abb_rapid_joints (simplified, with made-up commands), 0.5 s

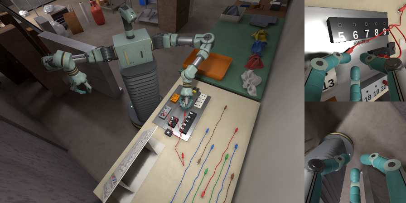R joints 132 67 -99 111 -120 144 -59, 365 -371 330, 0 0 -100, -65 -76 0, 23, tips 0 -20 147, 17 10 146, -17 9 146. L joints 104 57 -122 118 -137 49 42, 548 249 87, 54 -23 -81, 74 -31 59, 19, tips 0 18 147, 15 -8 146, -15 -9 146. Torso joints 340. Base. Camera 1050 -57 947, -59 8 -80, 27 96 -10
T_ROB_R: MoveAbsJ [132.0,67.1,-99.3,110.9,-120.5,144.3,-59.3], v10, fine, tool0;
T_ROB_R: g_MoveTo 22.6;
T_ROB_R: Set_thumb [0.0,-19.7,146.8];
T_ROB_R: Set_index [16.6,9.5,146.4];
T_ROB_R: Set_middle [-16.5,9.5,146.4];
T_ROB_L: MoveAbsJ [104.2,57.0,-122.2,117.8,-137.1,49.4,41.9], v10, fine, tool0;
T_ROB_L: g_MoveTo 19.4;
T_ROB_L: Set_thumb [0.0,18.0,146.8];
T_ROB_L: Set_index [15.2,-8.4,146.0];
T_ROB_L: Set_middle [-15.3,-9.0,146.2];
Set_torso [340.3];
Set_base [0.0,0.0,0.0];

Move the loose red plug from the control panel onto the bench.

T_ROB_R: MoveAbsJ [131.7,67.2,-99.1,111.2,-120.4,144.0,-59.0], v10, fine, tool0;
T_ROB_R: g_MoveTo 23.0;
T_ROB_R: Set_thumb [0.0,-19.8,146.8];
T_ROB_R: Set_index [16.8,9.7,146.5];
T_ROB_R: Set_middle [-16.8,9.7,146.6];
T_ROB_L: MoveAbsJ [100.3,56.3,-122.9,116.6,-141.8,46.9,45.7], v60, fine, tool0;
T_ROB_L: g_MoveTo 19.8;
T_ROB_L: Set_thumb [0.0,17.8,146.1];
T_ROB_L: Set_index [15.5,-8.6,146.2];
T_ROB_L: Set_middle [-15.5,-9.3,146.3];
Set_torso [342.2];
Set_base [-0.2,0.0,0.0];
